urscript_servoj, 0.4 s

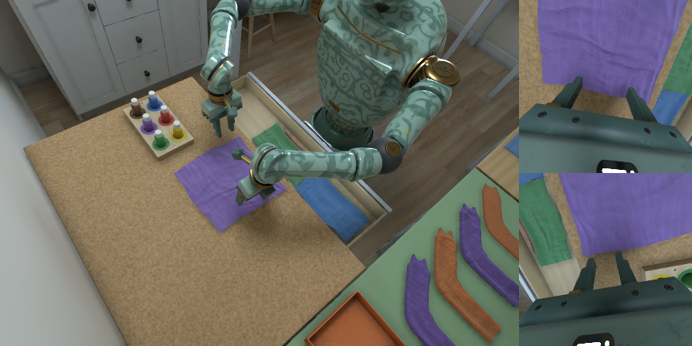R joints 110 18 -95 70 -108 96 -68, 626 -67 857, -1 18 -98, 100 1 0, 36. L joints 99 20 -76 54 -128 108 -92, 681 151 837, 0 -18 -98, -100 0 0, 80. Torso joints 180. Base. Camera 992 445 1636, -39 -36 -85, -79 61 11
servoj([1.9177, 0.3189, -1.6542, 1.2280, -1.8852, 1.6704, -1.1937]) # right
rq_move(171) # right
servoj([1.7303, 0.3432, -1.3341, 0.9358, -2.2313, 1.8836, -1.5975]) # left
rq_move(71) # left
set_torso([0.180])
set_base([0.000, 0.000, 0.0000])

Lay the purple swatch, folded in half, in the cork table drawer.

servoj([1.8744, 0.0518, -1.6813, 0.6919, -1.8420, 1.6871, -1.4738]) # right
servoj([1.7419, 0.3156, -1.3422, 0.8807, -2.2294, 1.8836, -1.6243]) # left
rq_move(94) # left
set_base([0.000, 0.000, 0.0003])
